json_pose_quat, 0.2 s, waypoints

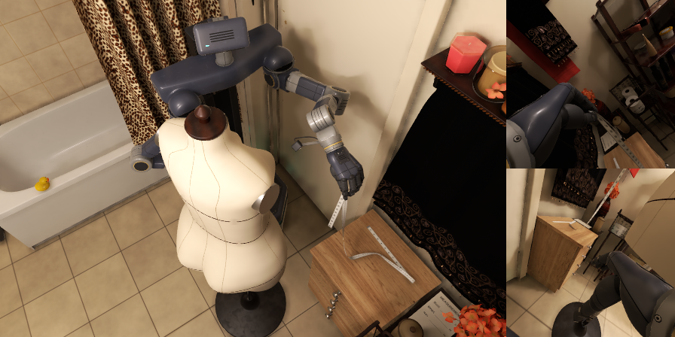R 281 -98 664, 30 27 -92, 92 17 35, 96, tips 15 -12 123, 21 106 124, 4 106 125, -13 107 122, -28 104 102. L 712 24 1205, 42 -3 -91, -90 15 -42, 0, tips 14 -43 125, 21 -54 127, 4 -47 125, -12 -47 122, -28 -49 109. Camera 1102 -469 2209, -51 26 -82, 53 85 -7
{"right": {"position": [0.281, -0.098, 0.664], "rotation": [0.035, 0.611, 0.765, 0.201], "gripper": 0.096, "thumb": [0.015, -0.012, 0.123], "index": [0.021, 0.106, 0.124], "middle": [0.004, 0.106, 0.125], "ring": [-0.013, 0.107, 0.122], "little": [-0.028, 0.104, 0.102]}, "left": {"position": [0.712, 0.024, 1.205], "rotation": [0.154, -0.636, 0.741, -0.151], "gripper": 0.000, "thumb": [0.014, -0.043, 0.125], "index": [0.021, -0.054, 0.127], "middle": [0.004, -0.047, 0.125], "ring": [-0.012, -0.047, 0.122], "little": [-0.028, -0.049, 0.109]}}

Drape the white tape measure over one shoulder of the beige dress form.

{"left": {"position": [0.708, 0.008, 1.249], "rotation": [0.148, -0.613, 0.745, -0.218], "thumb": [0.016, -0.056, 0.121], "index": [0.020, -0.043, 0.123], "middle": [0.004, -0.044, 0.123], "ring": [-0.012, -0.048, 0.122]}}
